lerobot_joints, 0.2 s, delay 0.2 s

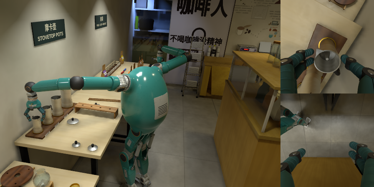R joints 95 137 -75 125 115 -97 65, 196 -491 1107, -1 -1 -100, 58 -82 0, 100, tips 0 -60 145, 12 58 146, -12 58 147. L joints 52 102 -68 53 -64 80 18, 302 749 969, 0 0 -100, 59 81 0, 61, tips 0 40 145, 12 -38 146, -12 -38 147. Torso joints 483. Base. Camera -1048 1248 1734, 60 -70 -39, -75 -66 5
{"right_j1.pos": 94.5, "right_j2.pos": 137.2, "right_j3.pos": -75.3, "right_j4.pos": 125.3, "right_j5.pos": 115.1, "right_j6.pos": -96.8, "right_j7.pos": 65.5, "right_grip.pos": 80, "right_thumb_x.pos": 0.0, "right_thumb_y.pos": -59.5, "right_thumb_z.pos": 145.3, "right_index_x.pos": 11.5, "right_index_y.pos": 58.1, "right_index_z.pos": 146.4, "right_middle_x.pos": -11.5, "right_middle_y.pos": 58.0, "right_middle_z.pos": 146.6, "left_j1.pos": 52.0, "left_j2.pos": 102.2, "left_j3.pos": -67.5, "left_j4.pos": 52.9, "left_j5.pos": -64.0, "left_j6.pos": 79.5, "left_j7.pos": 17.5, "left_grip.pos": 48, "left_thumb_x.pos": 0.0, "left_thumb_y.pos": 39.8, "left_thumb_z.pos": 145.1, "left_index_x.pos": 11.5, "left_index_y.pos": -38.1, "left_index_z.pos": 146.4, "left_middle_x.pos": -11.5, "left_middle_y.pos": -37.7, "left_middle_z.pos": 146.7, "t1.pos": 483.0, "forward.pos": 0.0, "left.pos": 0.0, "turn_left.pos": 0.0}

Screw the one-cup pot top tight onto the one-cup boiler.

{"right_j1.pos": 94.5, "right_j2.pos": 137.2, "right_j3.pos": -75.3, "right_j4.pos": 125.3, "right_j5.pos": 115.1, "right_j6.pos": -96.8, "right_j7.pos": 65.5, "right_grip.pos": 80, "right_thumb_x.pos": 0.0, "right_thumb_y.pos": -60.1, "right_thumb_z.pos": 145.7, "right_index_x.pos": 11.5, "right_index_y.pos": 57.9, "right_index_z.pos": 146.3, "right_middle_x.pos": -11.5, "right_middle_y.pos": 58.5, "right_middle_z.pos": 146.5, "left_j1.pos": 52.1, "left_j2.pos": 102.2, "left_j3.pos": -67.5, "left_j4.pos": 52.9, "left_j5.pos": -64.0, "left_j6.pos": 79.5, "left_j7.pos": 17.4, "left_grip.pos": 36, "left_thumb_x.pos": 0.0, "left_thumb_y.pos": 31.2, "left_thumb_z.pos": 145.2, "left_index_x.pos": 11.5, "left_index_y.pos": -29.7, "left_index_z.pos": 146.5, "left_middle_x.pos": -11.5, "left_middle_y.pos": -29.4, "left_middle_z.pos": 146.8, "t1.pos": 483.0, "forward.pos": 0.0, "left.pos": 0.0, "turn_left.pos": 0.0}
